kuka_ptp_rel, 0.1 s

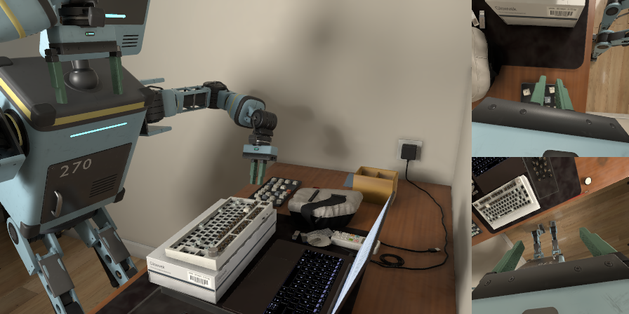R joints 157 32 -78 95 -53 115 -105, 400 -149 1216, 1 0 -100, 0 -100 0, 110. L joints 126 96 -107 116 -76 67 -74, 384 427 838, 11 -37 -92, -99 -3 -10, 19. Torso joints 361. Base. Camera 1073 -561 1319, -59 75 -31, 79 61 -2

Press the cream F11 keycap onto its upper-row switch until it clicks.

L: PTP_REL {A1 -1.32, A2 1.19, A3 -1.31, A4 -1.43, A5 1.95, A6 -3.41, A7 1.14}
